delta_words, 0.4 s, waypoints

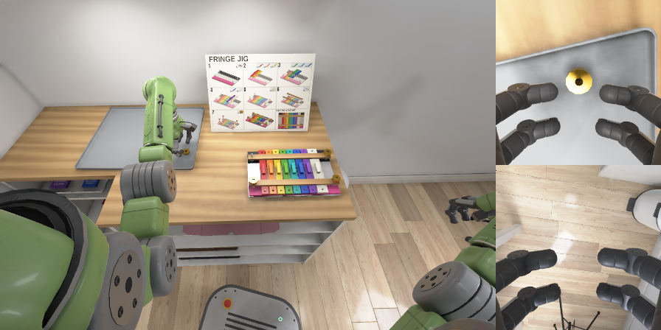R 563 543 190, 0 100 0, -20 0 98, 34, tips 18 -25 130, 18 24 130, -18 24 130, -18 -25 131. L -263 626 546, 0 100 0, -25 0 -97, 35, tips 18 25 131, 18 -25 131, -18 -25 130, -18 24 130. Base. Camera 660, 0 81 59, 100 0 0

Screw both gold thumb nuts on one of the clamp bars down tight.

R right 0 close 1t500501500i500500500m500500500r500500500 L left 1 down 30 close 1t500500500i500500500m500500500r500500500 B500500500
